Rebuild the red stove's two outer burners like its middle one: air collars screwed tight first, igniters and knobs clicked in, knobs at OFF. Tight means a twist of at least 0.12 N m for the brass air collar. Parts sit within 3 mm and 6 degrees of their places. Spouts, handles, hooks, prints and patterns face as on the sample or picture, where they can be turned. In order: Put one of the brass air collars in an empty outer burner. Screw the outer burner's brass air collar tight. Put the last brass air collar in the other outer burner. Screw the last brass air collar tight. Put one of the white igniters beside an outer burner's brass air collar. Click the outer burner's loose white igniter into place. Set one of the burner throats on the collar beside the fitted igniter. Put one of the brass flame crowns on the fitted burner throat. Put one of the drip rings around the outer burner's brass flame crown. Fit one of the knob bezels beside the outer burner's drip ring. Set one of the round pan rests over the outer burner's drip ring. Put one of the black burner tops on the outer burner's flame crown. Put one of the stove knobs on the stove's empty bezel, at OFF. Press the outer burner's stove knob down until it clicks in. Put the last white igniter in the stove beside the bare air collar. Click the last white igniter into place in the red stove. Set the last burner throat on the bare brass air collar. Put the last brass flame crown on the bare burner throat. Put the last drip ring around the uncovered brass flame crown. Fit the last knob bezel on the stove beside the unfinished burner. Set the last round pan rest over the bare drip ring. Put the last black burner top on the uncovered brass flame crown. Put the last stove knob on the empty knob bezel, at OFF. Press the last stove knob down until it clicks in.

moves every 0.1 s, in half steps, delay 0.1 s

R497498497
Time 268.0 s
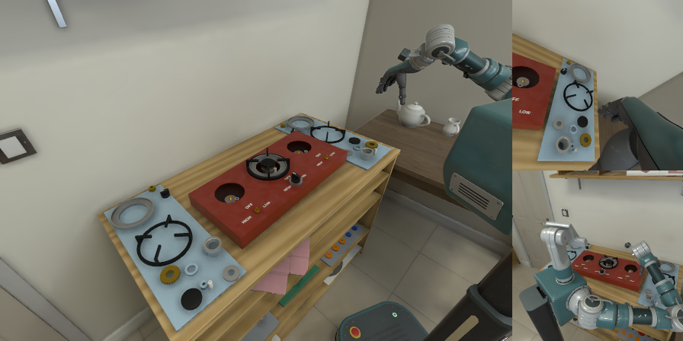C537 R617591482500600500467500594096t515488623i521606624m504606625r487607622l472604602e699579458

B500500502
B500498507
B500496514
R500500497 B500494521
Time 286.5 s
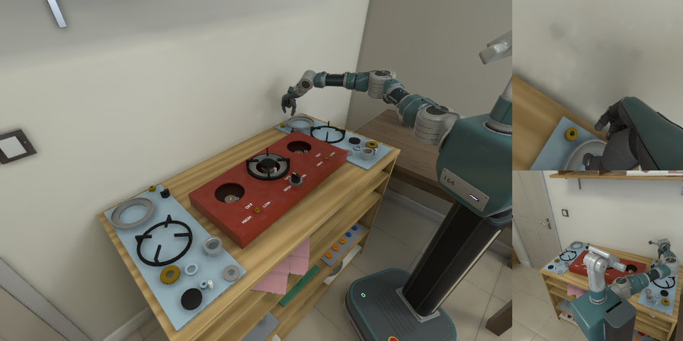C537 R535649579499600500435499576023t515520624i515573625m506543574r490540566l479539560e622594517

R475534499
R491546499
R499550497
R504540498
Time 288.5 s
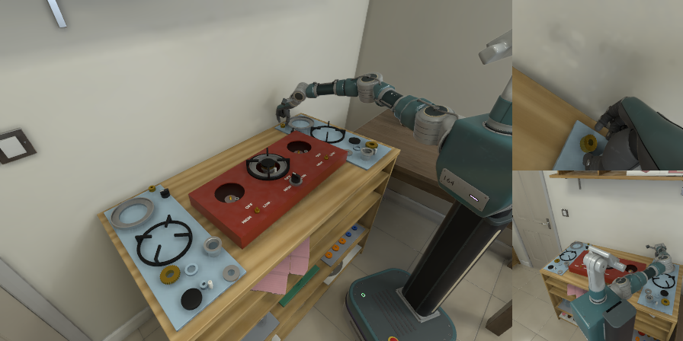C537 R528664579499600500435499576023t515520624i515573625m506543574r490540566l479539560e612596515

R503508495
R503508495
R503508495
R502508497
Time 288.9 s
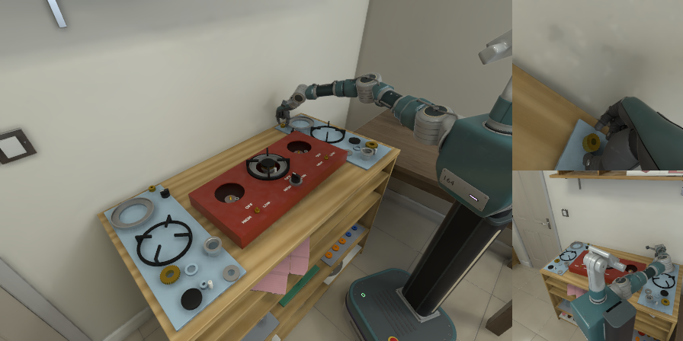C537 R528666579499600500435499576023t515520624i515573625m506543574r490540566l479539560e611596515

R502508497
R503510495
R503508495
R502496497
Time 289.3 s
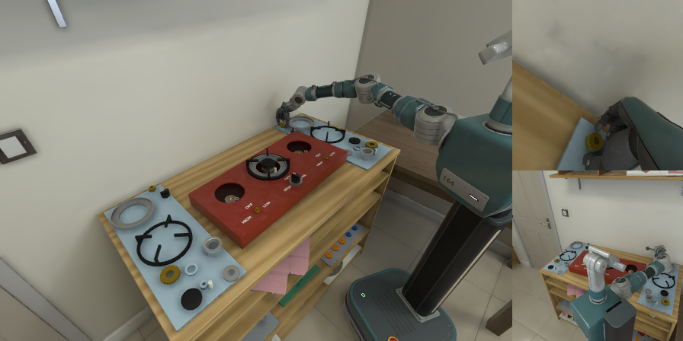C537 R528668579499600500435499576023t515520624i515573625m506543574r490540566l479539560e610597514

R500496496
hold
hold
hold
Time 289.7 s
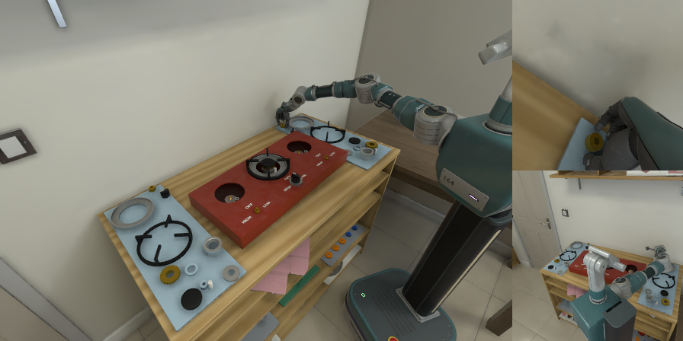C537 R528668579499600500435499576023t515520624i515573625m506543574r490540566l479539560e610597514

hold
R503496495
R505494496
hold
hold
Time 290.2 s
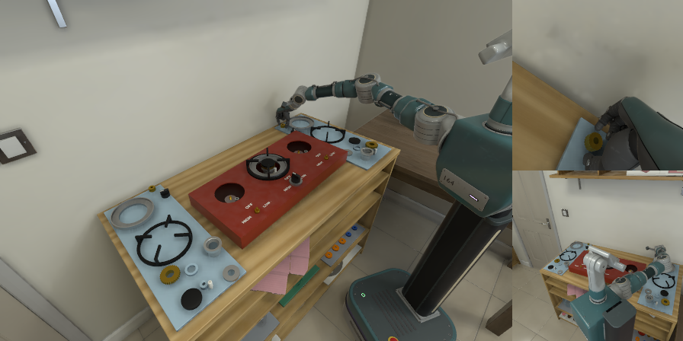C537 R528667579499600500435499576023t515520624i515573625m506543574r490540566l479539560e611596514

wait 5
R505498496t501506500i500496500
hold
Rt500505500i500496500
Rt500504500i500496500
Rt500504500i500496500
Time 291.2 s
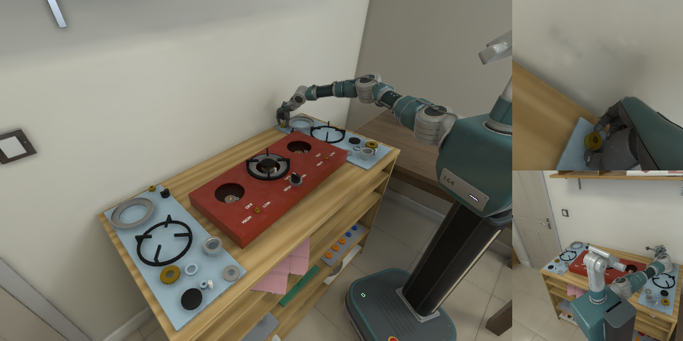C537 R528668579499600500435499576016t515526624i515570625m506543574r490540566l479539560e611596515

Rt500504500i500496500
Rt500501500i500495500
Rt500503499i500497499
Rt500510497i501491497m500500498r500500498l500500498
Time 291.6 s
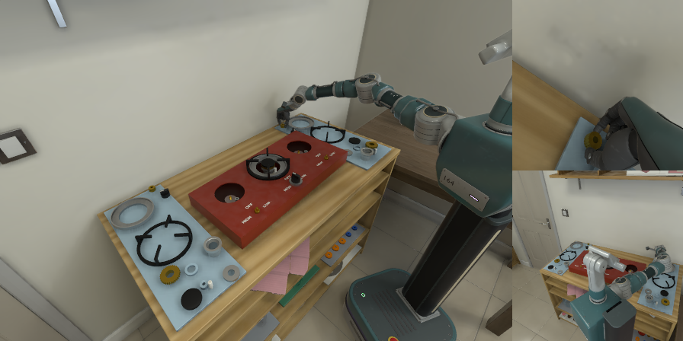C537 R529667579499600500435499576012t515528625i515567626m506543574r490540566l479539560e611596515

Rt501517495i502486495m500500497r500500497
R502490497t501517495i502485495m500500497l501500497
R503476495m500500497r500500497
R503460490500498500500m500500497r500500497l501500497
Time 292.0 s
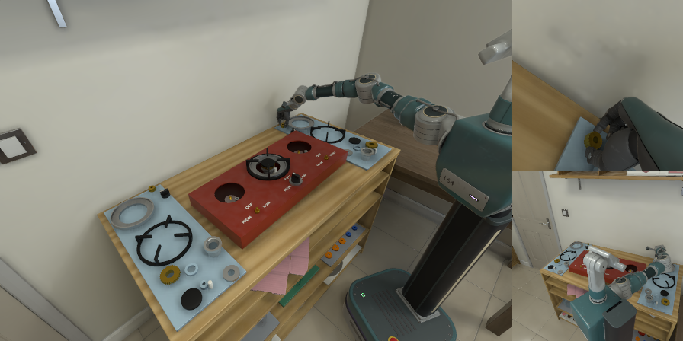C537 R528667580499600500435499576009t515530624i515565625m506543571r490540564l479539558e611596515

R504444481500492500500m500500497
R505444468500484500500i502485496m500500497r500500497l500500498
R508454454500474500500m500500497l500500498
R509468445498466499500
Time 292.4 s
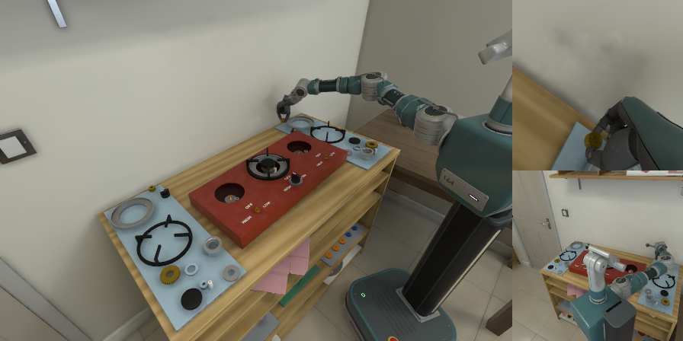C537 R529657576499600500431499572009t515530624i515565625m507544568r490540560l479539555e617594516

R510476443498462499500m500500497r500501498l500501498
R508480442499462502500
R509484441499462502500
R509486441500462500500m500501499r500501499l500501499
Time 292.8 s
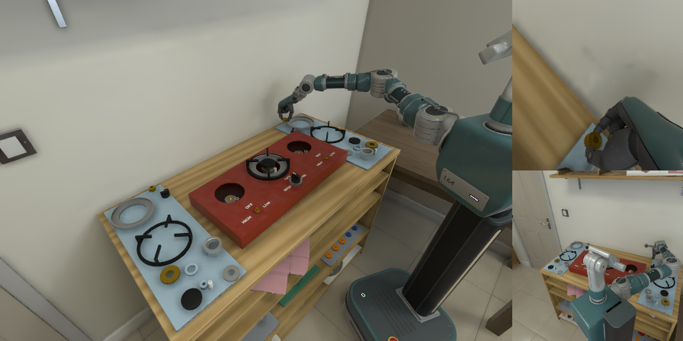C537 R530652564499600500414499551009t515530624i515565625m507544564r490540558l479540552e626592517

R509488441498464499500
R507490440498464499500
R508492438498462499500m500501499r499501499l500501499
R510492439500462500500e513514501
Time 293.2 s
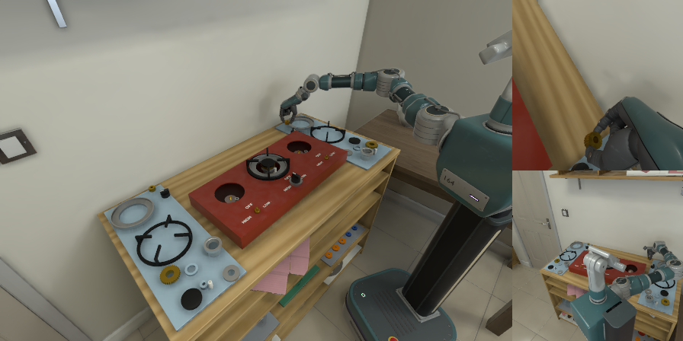C537 R532649552499600500403500525010t515530624i515565625m507545563r490541557l478541552e632592517

R509494441499464502500e511520502
R509496441497464501500e507512500
R510496439498464499500e502508501
R508496438500462500500
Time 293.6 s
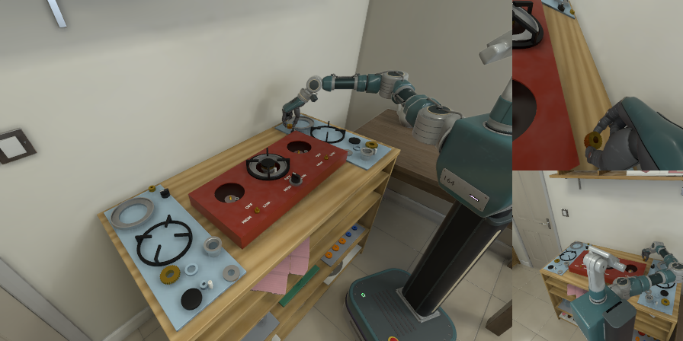C537 R534648539499600499400499497010t515530624i515565625m507545562r490542556l478542551e636594517

R507496440500462500500
R509500441498464499500
R508500438498464499500
R507500440500462500500
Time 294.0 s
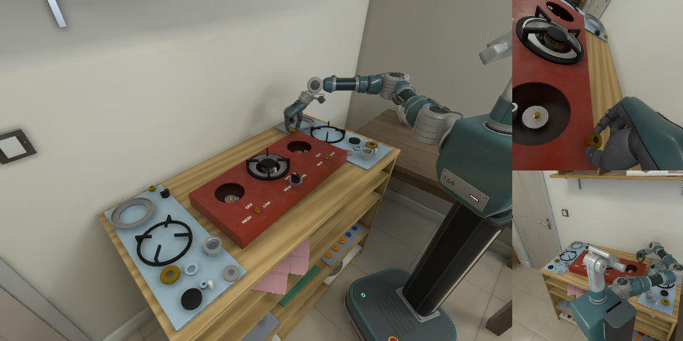C537 R536648526500600499405499469010t515530624i515565625m507545562r490542556l478542551e637596517

R507500440500462500500
R508502438498464499500
R510504439498466499500
R509508445500472500500
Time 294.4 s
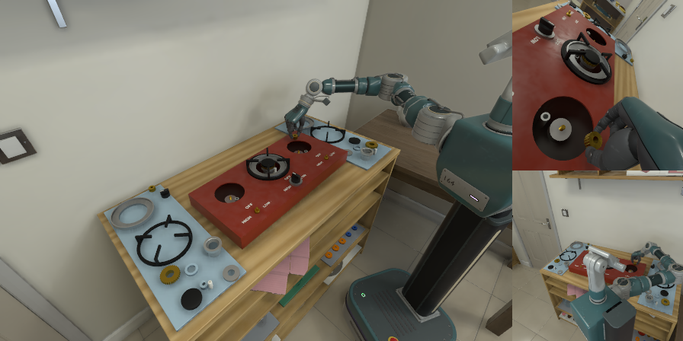C537 R537648513500600499417499444010t515530624i515565625m507545562r490542556l478542551e635597517

R508512451500482500500
R507518465
R503524483500498500500
R502520497
